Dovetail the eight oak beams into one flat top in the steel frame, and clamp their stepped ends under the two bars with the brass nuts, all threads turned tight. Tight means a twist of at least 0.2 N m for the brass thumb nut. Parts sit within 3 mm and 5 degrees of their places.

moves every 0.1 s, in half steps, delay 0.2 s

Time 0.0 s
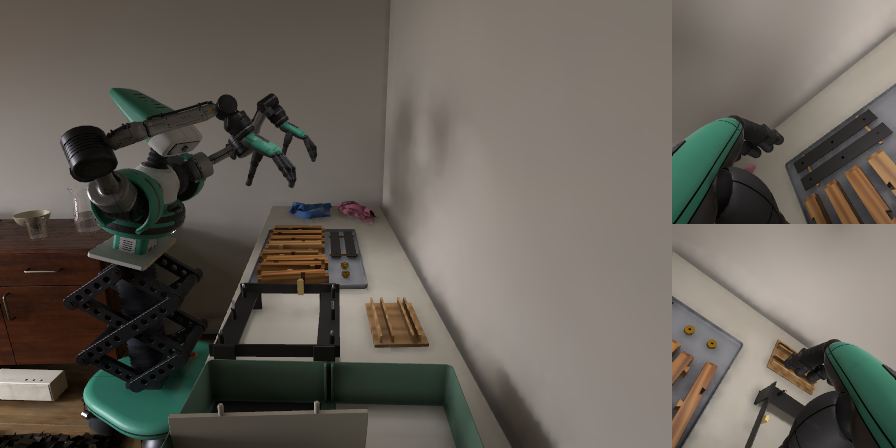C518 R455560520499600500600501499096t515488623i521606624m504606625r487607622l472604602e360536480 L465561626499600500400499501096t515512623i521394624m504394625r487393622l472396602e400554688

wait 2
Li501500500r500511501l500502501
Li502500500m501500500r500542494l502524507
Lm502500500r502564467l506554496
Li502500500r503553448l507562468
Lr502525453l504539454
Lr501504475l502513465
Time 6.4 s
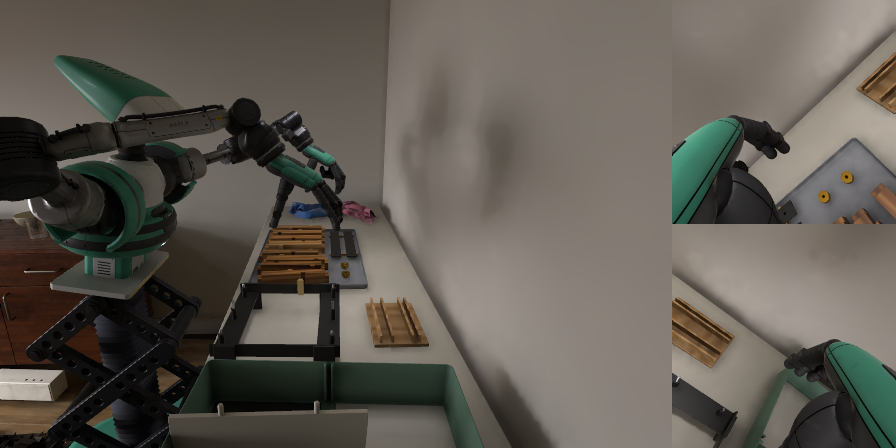C518 R484562431500600501600500504096t515488623i521606624m504606625r487607622l472604602e387528388 L490577554499600501401499516077t515500624i524410626m506406625r490460566l479461560e412552619

R465512425 L458556572500560500500t500495500i500504500m500505500
R466510427498502500500 L455526578498564500500t500496500m500504500
R466512427 L453510580498566500500t499500500i500501500m500501500
R466512427 L455504580500566500500t500493499i500504499m500505499r500499499l500500499
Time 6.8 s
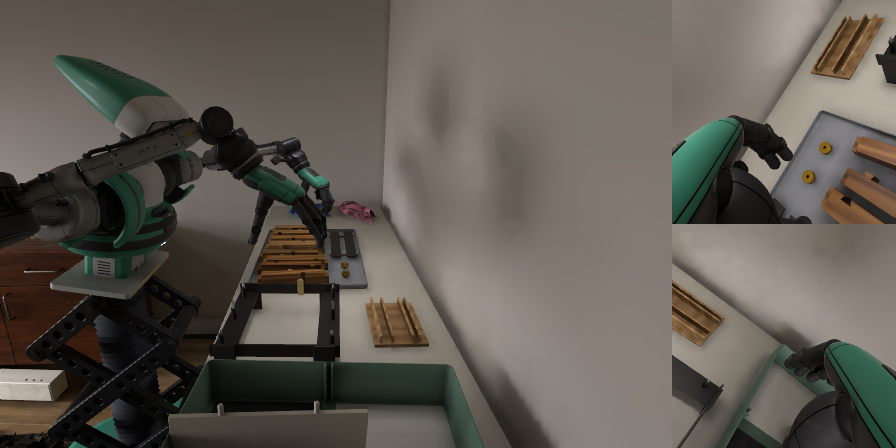C518 R477565416500600501600500504096t515488623i521606624m504606625r487607622l472604602e381546380 L483595566500600501414499551055t515489624i524419626m506420625r490460566l479461560e396560629

R466514427 L455514578500566500500t500499500i500501500m500501500r500499500
R465514425 L458546572500564502500t500495500i500503500m500503500r500500499
R465514425 L460578568500558502500t500501500i500499500m500498500r500500501
R465514425498502504500 L463598563500552502500t500501500i500499500
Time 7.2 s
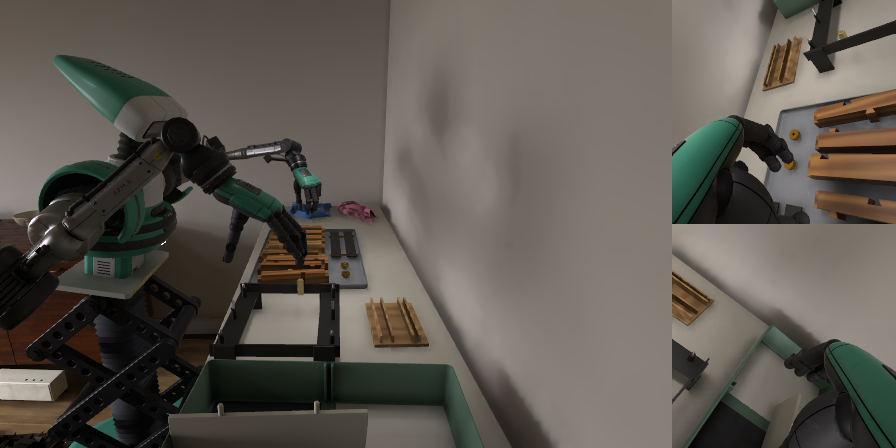C518 R469568399501600501600499504096t515488623i521606624m504606625r487607622l472604602e384577380 L472599585501600500452500588047t515484624i524422625m506423625r490460566l479461559e383562633

R466512429 L469600557500548502500l500500501
R471510440 L476584544500540502500
R478506454 L481562532500530500500
R488502473 L490534519502516500500
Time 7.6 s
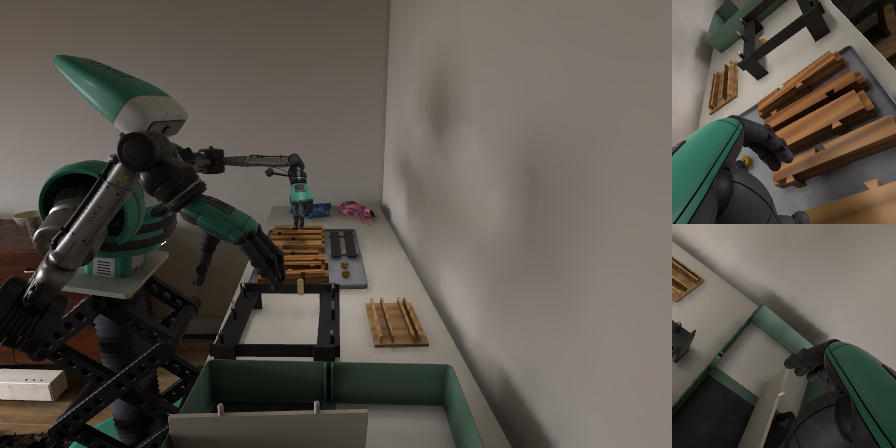C518 R462570385500600501600500504096t515488623i521606624m504606625r487607622l472604602e383585383 L465619598500600500487500599048t515485624i524422625m506421625r490460566l479461560e383565633

hold
R498500498 L500500500
L500498498500500500500
L500502500
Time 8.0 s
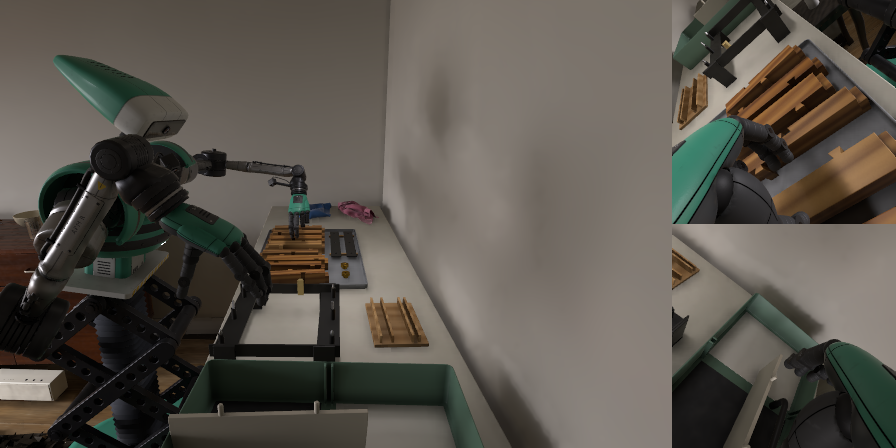C518 R460571380499600501600501504096t515488623i521606624m504606625r487607622l472604602e383586383 L463625601500600500497500600049t515485624i524422625m506421625r490460567l479461560e384566633

L498518504
L499536506
L498544504
L500540502
L500524502
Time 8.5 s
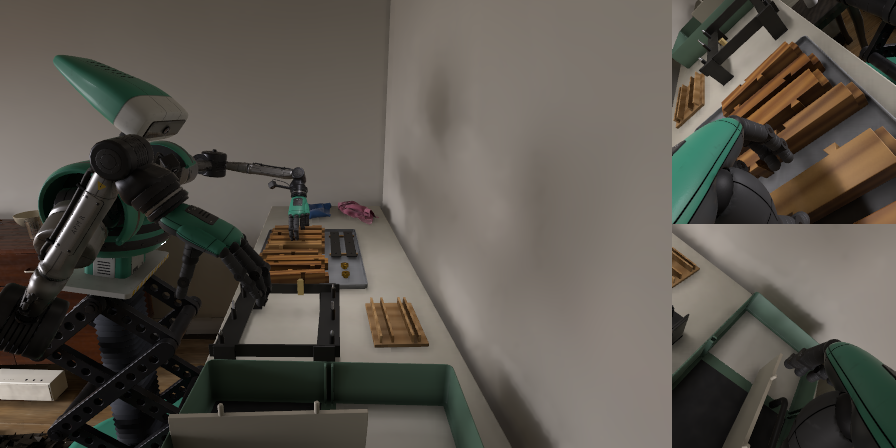C518 R460571380499600501600501504096t515488623i521606624m504606625r487607622l472604602e382586383 L463630602500600500497500600049t515485624i524422625m506421625r490460567l479461560e385568633

hold
L498500500
hold
Lt500497500i500503500m500502500
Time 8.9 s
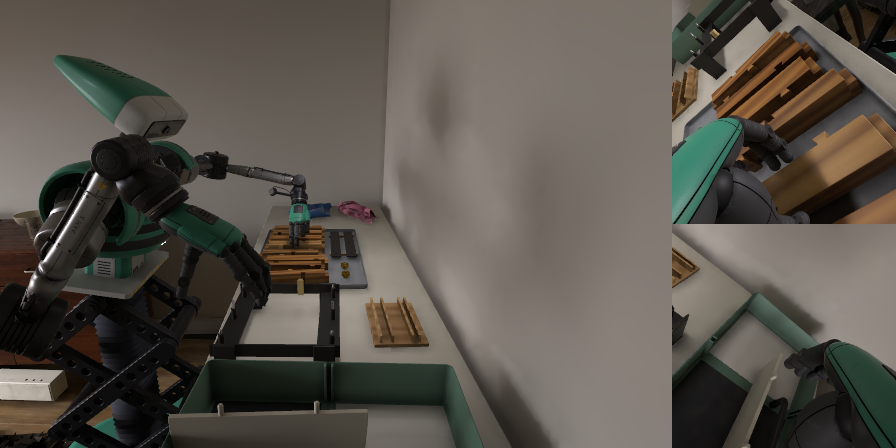C518 R460571380499600501600501504096t515488623i521606624m504606625r487607622l472604602e382586383 L463635602500600500497500600049t515485624i524422625m506421625r490460567l479461560e385568632

Lt500495500i500505500m500504500
Li500505500
Lt500496500i500505500m500504500
Lt500496500i500499500m500504500
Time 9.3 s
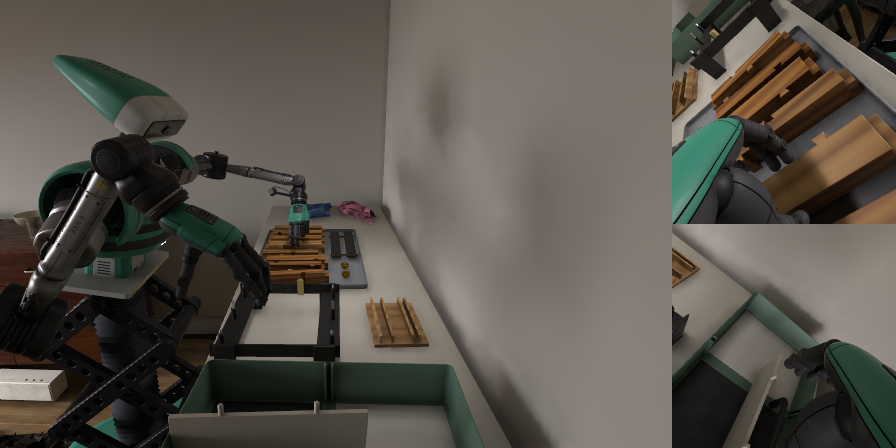C518 R460571380499600501600501504096t515488623i521606624m504606625r487607622l472604602e382586383 L463635602500600500497500600045t515483624i524424625m506423625r490460567l479461560e385568633

Lt500501500i500499500m500504500
Lt500498500i500503500m500501500r500500499
Lt501490498i499508499m500504499r500500497l500499498
Lt501481496i499511498m500507498l501500497
Lt502480496i499510498m500509498r500500497
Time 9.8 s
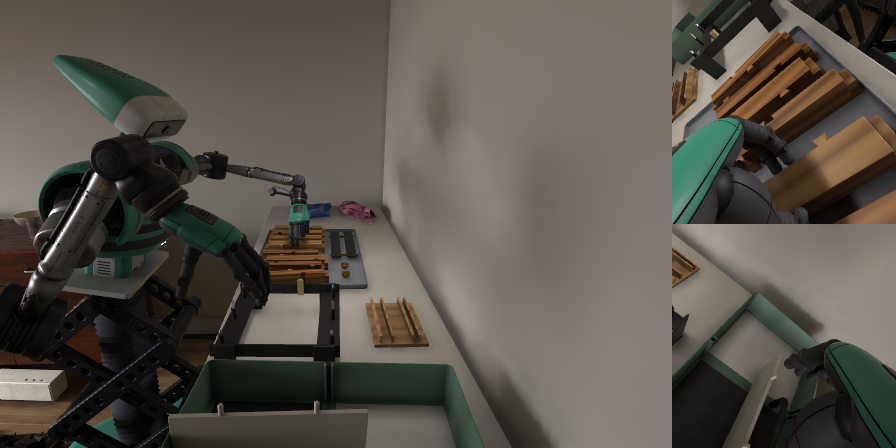C518 R460571380499600501600501504096t515488623i521606624m504606625r487607622l472604602e382586383 L463635602500600500497500600040t515481624i524425626m506426625r490460567l479461560e385568633

Lt502480495i499511497m500510497r500500497l501499497
Lr500500497l501499497
Lr500500497
Li499511498r500500497l500500498
